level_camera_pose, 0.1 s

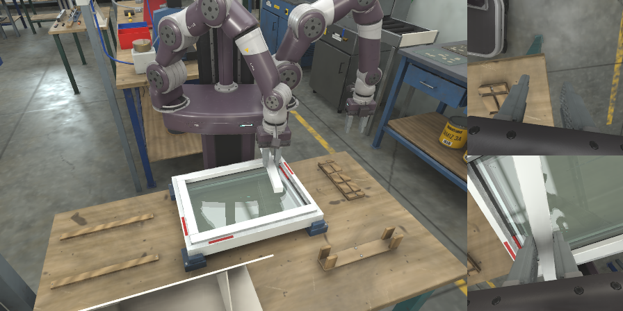R 110 582 719, -2 100 -1, -99 -2 -12, 25. L 464 622 967, 1 100 1, 100 -1 -1, 44. Base. Camera 741, -1 61 79, 100 1 0
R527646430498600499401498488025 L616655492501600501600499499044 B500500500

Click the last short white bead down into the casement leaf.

R532647430500600499404499472000
